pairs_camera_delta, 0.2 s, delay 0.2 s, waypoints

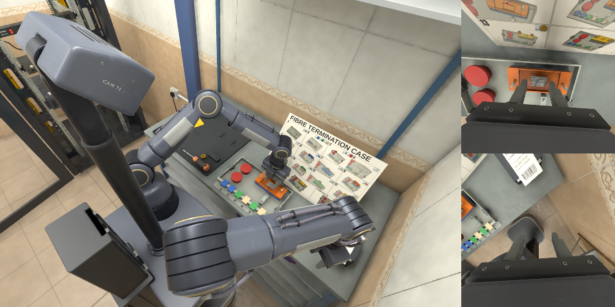R 231 274 628, -2 65 76, 28 74 -62, 56. L 183 122 1007, -4 66 75, 73 53 -43, 44. Base. Camera 902, 2 -65 -76

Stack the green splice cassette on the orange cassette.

R: position x=+0 y=+0 z=+0 rotation rx=+0.2 ry=-0.2 rz=+0.0 | L: position x=-47 y=-101 z=+32 rotation rx=-0.6 ry=+12.0 rz=+13.9 grip=+26 | base forward=+0 left=+0 turn_left=+0.0
